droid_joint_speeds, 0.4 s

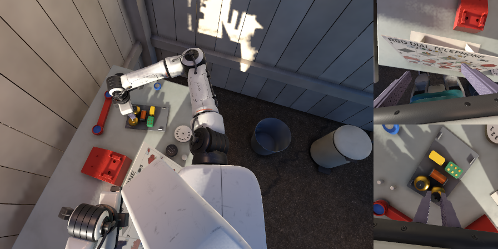R joints 43 82 -55 100 -98 80 -5, 388 -484 85, 1 -1 -100, -36 93 -1, 23. L joints 111 8 -82 106 -67 94 -80, 303 -33 318, 0 0 -100, 0 -100 0, 128. Torso joints 390. Base. Camera 103 -60 1058, 2 -36 -93, -100 -3 -1

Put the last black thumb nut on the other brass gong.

[-0.03, -0.13, -0.03, -0.07, -0.09, -0.04, -0.10, 1.00, 0.00, 0.00, 0.00, 0.00, 0.00, 0.00, 0.00, 0.00, 0.000, 0.000, 0.000, 0.000]
